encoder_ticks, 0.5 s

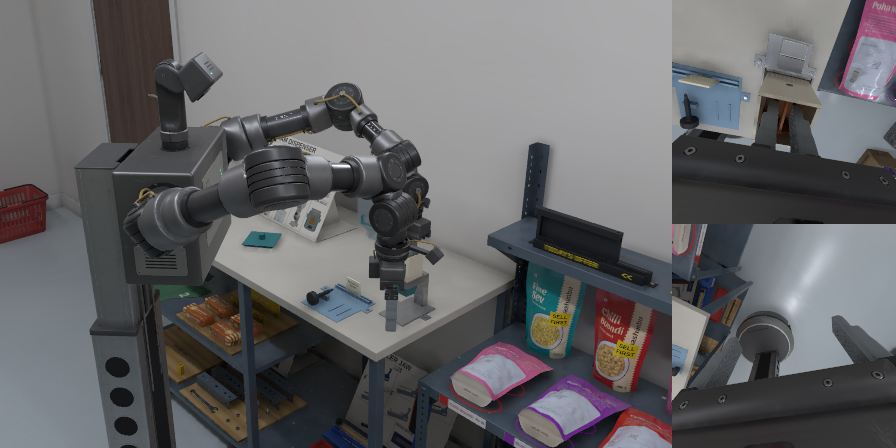R joints 126 33 -126 95 -72 28 147, 550 -314 1105, 0 0 -100, 0 -100 0, 110. L joints 109 11 -127 80 -61 24 -156, 604 160 989, 0 0 -100, 72 -70 0, 15. Torso joints 768. Base. Camera 516 -1604 1854, -5 92 -40, 100 6 0
3477,2427,611,3134,1225,2362,3721,110,3290,2175,608,2954,1354,2323,276,15,768,0,0,2048

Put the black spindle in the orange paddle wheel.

3478,2426,612,3135,1225,2362,3722,110,3360,2202,638,3026,1316,2350,302,55,767,0,0,2048
